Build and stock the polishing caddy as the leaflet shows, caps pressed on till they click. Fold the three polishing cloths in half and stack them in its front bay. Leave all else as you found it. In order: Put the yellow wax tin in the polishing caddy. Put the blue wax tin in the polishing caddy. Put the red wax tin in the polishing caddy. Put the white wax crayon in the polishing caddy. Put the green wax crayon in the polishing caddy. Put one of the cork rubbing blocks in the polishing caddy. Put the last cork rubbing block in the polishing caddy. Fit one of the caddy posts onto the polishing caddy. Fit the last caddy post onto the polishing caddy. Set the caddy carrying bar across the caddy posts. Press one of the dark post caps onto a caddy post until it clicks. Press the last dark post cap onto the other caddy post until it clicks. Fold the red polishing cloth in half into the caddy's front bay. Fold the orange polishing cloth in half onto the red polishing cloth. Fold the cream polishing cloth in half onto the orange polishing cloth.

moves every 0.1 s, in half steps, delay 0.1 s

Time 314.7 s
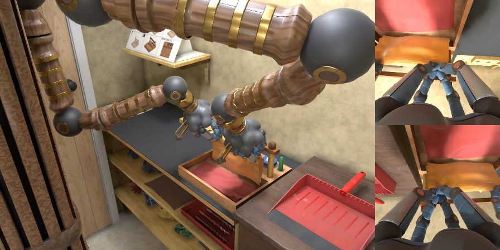C527 R548646476539582542496456590002t500490680i512497680m502512684r491504680e552530367 L519647513550582530413546518002t500511677i509501681m502490678r490497678e385620502

R487516491497500503500 L486514492497500503500
R485516489496500504500 L484516491497500506500
R483516489495500506500 L483518489496500507500
R484516488495500506500 L483518489495498506500
R484516488495500506500 L483516489495498506500
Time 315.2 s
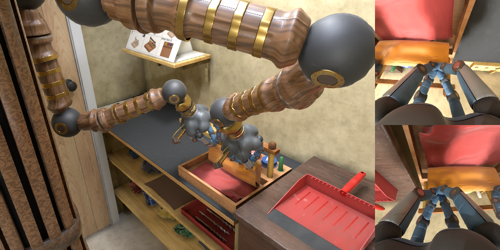C527 R545651474536585540498458591002t500490680i512497680m502512684r491504680e552531368 L515652510546585527411543516002t500511677i509501681m502490678r490497678e383620502

R483514486495500506500 L483516489495500506500
R483514486495500506500 L483516489495500506500
R484514488493500507500e499506501 L481516488495500506500
R484516488493500507500e496512496 L481514488493500507500
R484514488495500506500e496510496 L483514489493500507500
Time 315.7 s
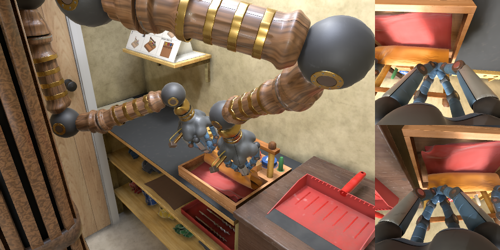C527 R541656470530589535501463593002t500490680i512497681m502512684r491504680e552532368 L511657506541588523409539514002t500511677i509501681m502490678r490497678e382620501

R484514488495500506500e499506501 L484516491495500506500
R484516488493500507500e500506508 L483518489496500507500
R483518489493500507500e500508506 L483518489495500509500
R484516491495500506500e497510500 L484516491493500507500
R484516488495500506500e494514497 L484516491495500506500
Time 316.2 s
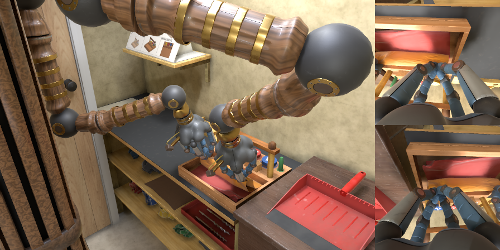C527 R536661467524592530503468595002t500490680i512497681m502512684r491504680e551535368 L507662503535592518406533512002t500511677i509501681m502490678r490497678e381620501

R484516488493498507500e496512499 L484516488495500506500
R484516488493500507500 L484516488493500507500
R484514488493500507500 L484516491492500509500
R484514488492500509500e506498514 L484516491492500509500
R485514489490500510500e503502508 L483514489493500510500
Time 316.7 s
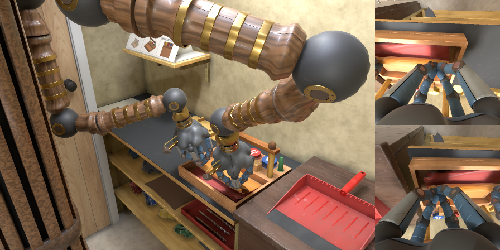C527 R532666463518595525504474596002t500490680i512497681m502512684r491504680e550537368 L503667500528595512404527510002t500511677i509501681m502490678r491497678e381621501

R484510491492500509500e500506506 L484510491493500510500
R487506491493500507500e500504503 L487508493492500509500
R490504493495500506500e502502507 L490506493493500507500
R493504496495500506500 L491504495496500504500
R494502497 L494502497497500503500
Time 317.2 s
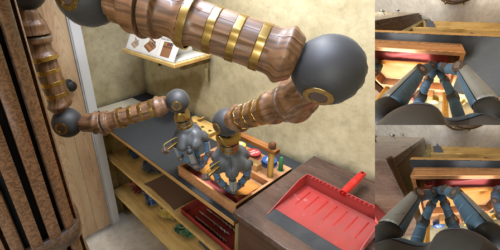C527 R529669461510598519506481598002t500490680i512497681m502512684r491504680e550539369 L500670497521598506402520508002t500511677i509501681m502490678r491497678e383620502

R494500497497500503500 L494500500497500503500
hold
hold
hold
R497498497e497504497 L496498499499500501500
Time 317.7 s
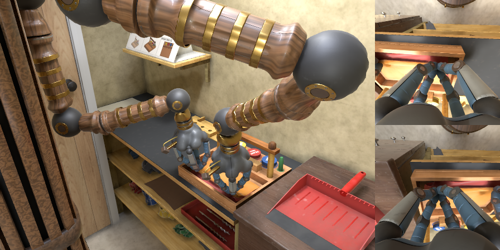C527 R529669460508598517507482598002t500490680i512497681m502512684r491504680e551538370 L499670497519598505402519508002t500511677i509501681m502490678r491497678e383620502

R494496497497500503500e494508492 L494498497497500503500
R494496497e493510490 L493496496497500503500
R496496496496500502500e494508492 L493496496497500503500
R493496496497498503500e499502499 L493496496497498503500
R494496497497500503500e504494507 L493496499497498503500
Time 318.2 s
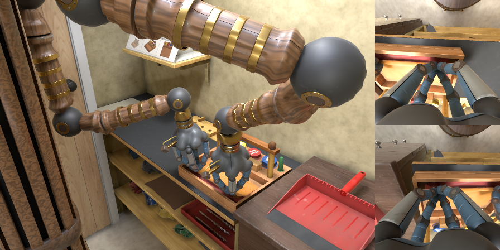C527 R528669459506599515507485599002t500490680i512497681m502512684r491504680e550540368 L498669496517599502402516508002t500511677i509501681m502490678r491497678e384620502

R494496497496500504500e507490510 L493496499497500503500
R494496497 L493496499497500503500
L494498497497500503500
hold
hold
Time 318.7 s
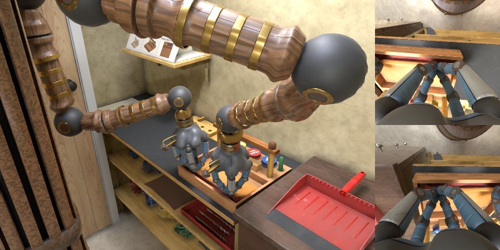C527 R527668459504599513507487599002t500490680i512497681m502512684r491504680e551539369 L497669495514599500401514507002t500511677i509501681m502490678r491497678e385620503

hold
hold
R497498500
R496498502 L494500503
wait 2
R497498500
hold
Rt500520487r528496480 Lt500483489i467499476m498526482
R497496500t500514490i477503484m498472482r520496485 L497496503t500489492i476499482m498519486r521503485
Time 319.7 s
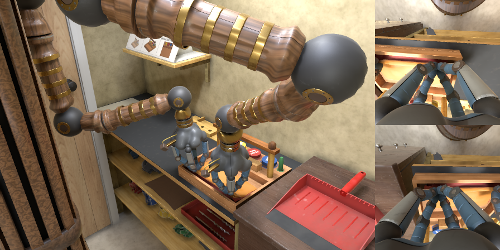C527 R526668459504599513507487599002t500490680i512497681m502512684r491504680e551539369 L497669495514599500401514507002t500511677i509501681m502490678r491497678e385620503

R497492500t500498497i495503493m498495494r503496494 L496494502t500501498i496499493m498503496r503503495
R497492500t500490499i509503498m498508495r488496499 L497492500t500510501i511499498m498490501r489503500
R499492499t500486501i511503499m498512496r486496500 L497492500t500511502i515498499m497487502r486503501
R497492500499500501500t500487501i513503501m498513497r485497502 Lt500510503r487502502
R497494500t500495500i507501501m500508499r493499501 L497494500t500504501i507499501r493500501
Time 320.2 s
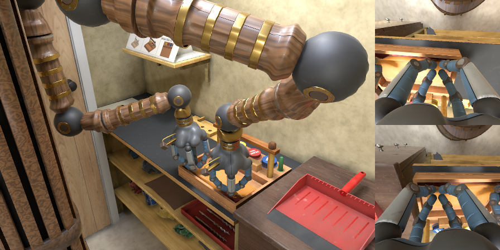C527 R527667459504599513507487599020t500479679i519500678m500519678r481500678e551538369 L497668495514599500401514507020t500521678i519500678m500481678r481500678e385620503

Ri502500501m500502501 Lm500498501r498500501
R497496500t500502500m500499501r501500500
L497498500
Ri499500500
hold
R497498500 L497496500
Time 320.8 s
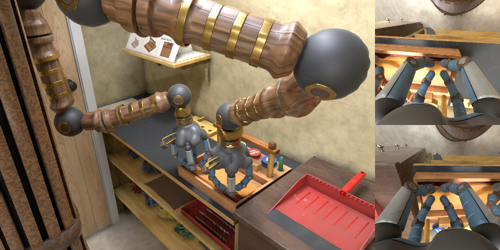C527 R527666459503599513507487599026t500477679i523500679m500523679r477500679e551537369 L497667495514599500401514507026t500523679i523500679m500477679r477500679e385620503

R497492500 L497492500
R497488500 L497488500
R497482500 L497482500
R499474501 L497476500
R499466501 L497468500
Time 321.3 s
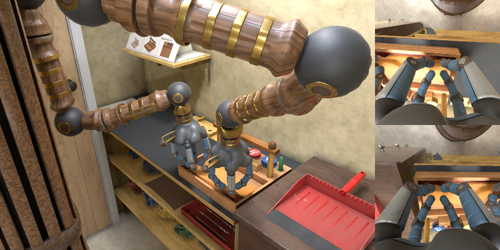C527 R526664459503599513507487599026t500477679i523500679m500523679r477500679e551535369 L497665495514599500401514507026t500523679i523500679m500477679r477500679e386620503

R497466500 L500466500
R497478500 L500478500
L497490500
hold
R497498500
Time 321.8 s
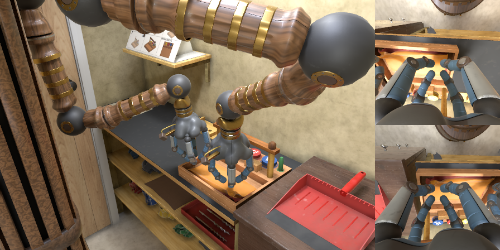C527 R527658459503599513507487599026t500477679i523500679m500523679r477500679e552531368 L497659495514599500401514507026t500523679i523500679m500477679r477500679e387620504

hold
hold
R499500501497500500500
R500502503496500502500
R502502504496500502500
R503504503494502503500
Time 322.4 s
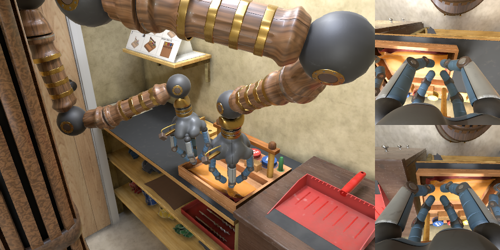C527 R527658459502599511507489599026t500477679i523500679m500523679r477500679e553531370 L497659495514599500401514507026t500523679i523500679m500477679r477500679e387620504

R503504503493502504500
R504506504493500504500
R504508504493500504500
R503510503493502504500
R503510503493502504500
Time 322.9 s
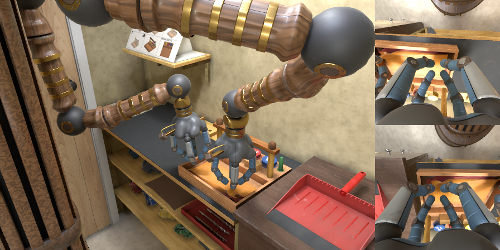C527 R529661460498600505508496600026t500477679i523500679m500523679r477500679e555530375 L497659495514599500401514507026t500523679i523500679m500477679r477500679e387620504

R503514503493500504500
R503518503493500504500e499522513
R501522501e493532502
R500522500e488536495
R497522500500500500500
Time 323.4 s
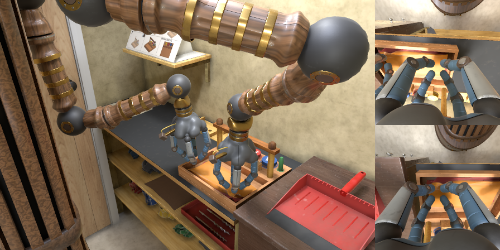C527 R530666460494600499509501600026t500477679i523500679m500523679r477500679e555534379 L497659495514599500401514507026t500523679i523500679m500477679r477500679e387620504

R497522500
R497520500
R497518500
R497514500
R497510500
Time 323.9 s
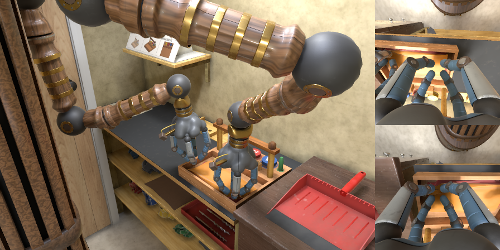C527 R530672460494600499509501600026t500478679i523500679m500523679r477500679e554540379 L497659495514599500401514507026t500523679i523500679m500477679r477500679e387620504

R497508500
hold
R497498500
R497488500i501500500
R497472500
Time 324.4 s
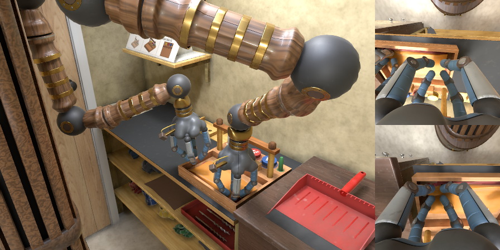C527 R530673460494600499509501600026t500478679i522500679m500523679r477500679e553541379 L497659495514599500401514507026t500523679i523500679m500477679r477500679e387620504

R497456500
R497456500
R499462501
R497468500
R497470500
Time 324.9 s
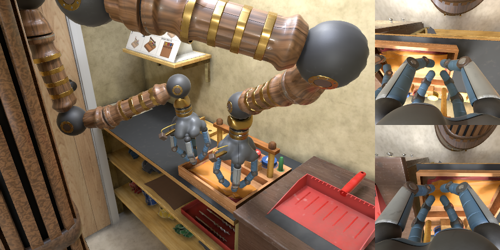C527 R530663460494600500509501600026t500478679i523500679m500523679r477500679e554535377 L497659495514599500401514507026t500523679i523500679m500477679r477500679e387620504

R497480500
hold
hold
R496496504t500497500i502500500m500502500r498500500 L495496509t500502500i502500500m500498500r498500500
R493496510t500492500i508500500m500508500r492500500 L489494517501500501500t500508500i508500500m500492500r492500500
R489494515t500487500i513500500m500513500r487500500e505500515 L483490528t500513500i513500500m500487500r487500500
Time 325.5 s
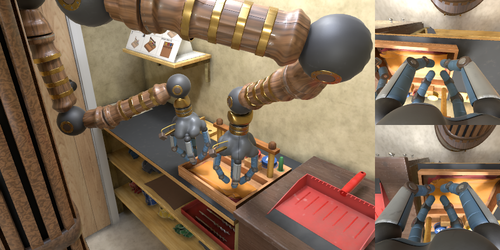C527 R530660460494600500509501600026t500477679i523500679m500523679r477500679e555533376 L497658496514599500401514507027t500523679i523500679m500477679r477500679e387620504

R486492517t500484500i517500500m500517500r483500500e506498517 L479488535t500517500i517500500m500483500r483500500
R484492520t500488500e505504518 L473486543500500503500t500517500i519500500m500481500r481500500
R481492523e505506515 L471486549t500518500i519500500m500481500r481500500
R483490525503500500500e503504517 L469486553502500504500t500518500i519500500m500481500r481500500
R483490525 L469486553t500518500i519500500m500481500r481500500
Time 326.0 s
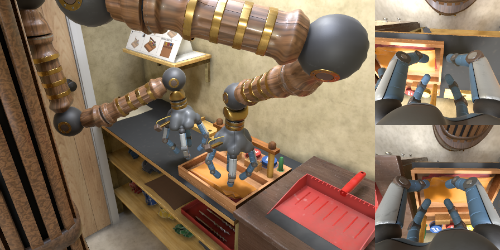C527 R526658465494600500509501600062t500459679i541500679m500540679r459500678e556534381 L491655506512599500401512507072t500546679i545500678m500455679r455500679e384620503

R481490526m500501500 L468486552t500518500i519500500m500481500r481500500
R481490526 L468488552503500503500t500518500i519500500m500481500r481500500
R481492526 L467492554502502504500t500518500i519500500m500481500r481500500
R481492526 L467494554502502504500t500518500i519500500m500481500r481500500
R481492526503500500500 L468498552t500517500i519500500m500481500r481500500
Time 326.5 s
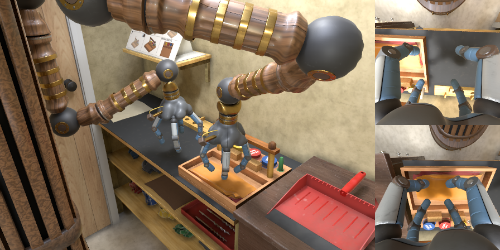C527 R522656473494600501509500600064t500458679i542500679m500542679r458500679e557535387 L483652521510600501401510508129t500575679i573500679m500427679r427500679e380620503

R481494526 L467498554502498504500t500516500i519500500m500481499r481500499
R481496526 L467500554t500517500i519500500m500481499r481500499
R481496526 L467502554503500503500t500518500i518500500m500482500r482500500
R481496526 L467504554t500511501i513500500m500487500r487500500
R481496526 L467502554502500504500t500506500
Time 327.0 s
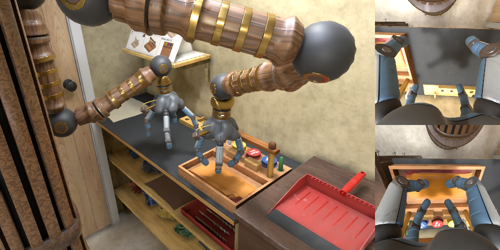C527 R518655480494600502509499600064t500458679i542500679m500542679r458500679e557538393 L474652536507600502401507508186t500603679i603500679m500397679r397500679e377620503

R481498526e502508527 L466504551t500504499
R481500526501502499500e501510528 L466506551502500504500t500502499
R481498526e500512527 L465506552
R481498526e500510527 L465506552503500503500
R480498525501500501500e500508527 L465506552
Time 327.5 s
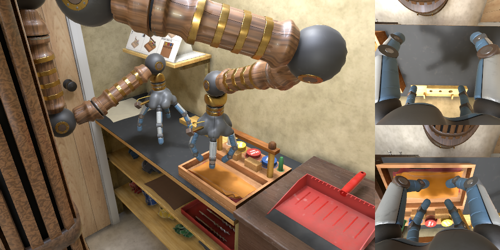C527 R513655487495600502510498599064t500458679i542500679m500542679r458500679e557541400 L465654550504600503400504508195t500610679i610500679m500390679r390500679e376621503

R480500525 L466508551500500503500
R481500526 L465508552502500504500
R481498526501500499500 L466508551
R481498526 L466508551501500501500
R481498526 L465508552500500503500
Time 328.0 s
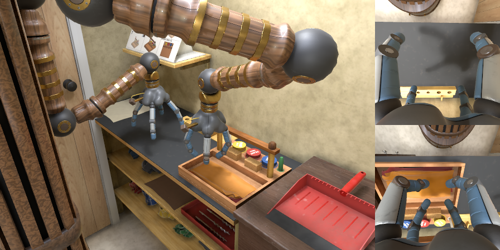C527 R509655494494600503510498599064t500458679i542500679m500542679r458500679e557544407 L456656565502600504400501509195t500610679i610500679m500390679r390500679e376621504

R480500525 L465510552502500504500
R480500525 L468510552
R481500526 L468510549
R483500525503500500500 L465510549503500503500
R480500525e497504527 L465508549
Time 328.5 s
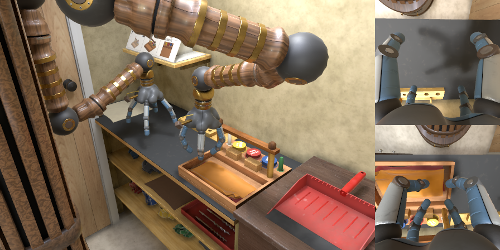C527 R504655502494600503510497599064t500458679i542500679m500542679r458500679e556547415 L448659579500600504400499509195t500610679i610500679m500390679r390500679e377621506

R480498525e495504531 L466508551
R481500526 L466510551501500501500
R483502525 L466510551
R483500525 L466508551501500501500
R481498523 L466508551
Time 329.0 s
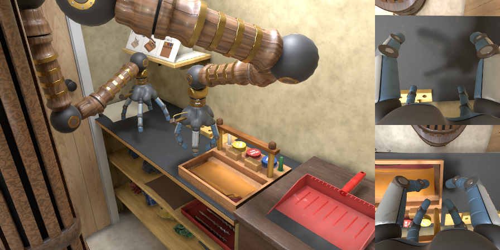C527 R499655509494600504510496599064t500458679i542500679m500542679r458500679e554550422 L439662593498600505400498510195t500610679i610500679m500390679r390500679e379620510

R481500523 L466510551501500501500
R481502523503500500500 L466512551
R483502525 L468512549501500501500
R483502525e493504531 L468512549
R483502525 L466512548503500503500
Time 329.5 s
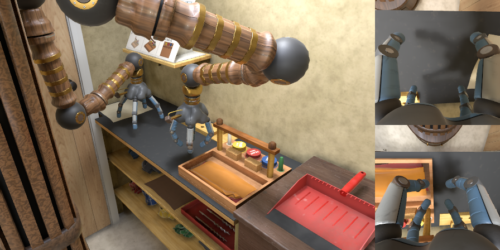C527 R494656516494600505510495599064t500458679i542500679m500542679r458500679e552553429 L430665608497600505401497510195t500610679i610500679m500390679r390500679e382620516

R481502523 L466512548
R481502523 L468512549
R481502523 L468512549
R481502523 L468510549
R481502523 L466510548
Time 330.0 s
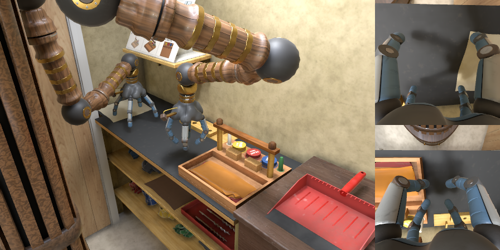C527 R490657523494600505510496599064t500458679i542500679m500542679r458500679e549554437 L421669622496600505401495510195t500610679i610500679m500390679r390500679e386619523

R482502522 L466508548
R484504523503500500500 L466506548
R484504523e488504527 L465504549
R482504522 L465502549
R482504522 L466502548
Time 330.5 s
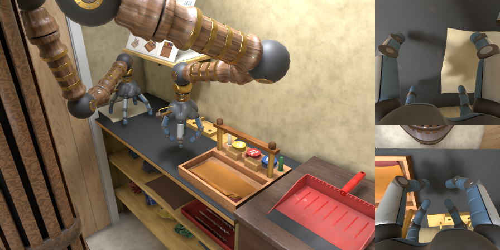C527 R485658530494600506510495599064t500458679i542500679m500542679r458500679e546557445 L412672636496600505401496510195t500610679i610500679m500390679r390500679e388616532

R480504522 L466502548
R482504522 L466502548
R482504522 L466500548
R485504519 L469502542
R488504516 L470502535
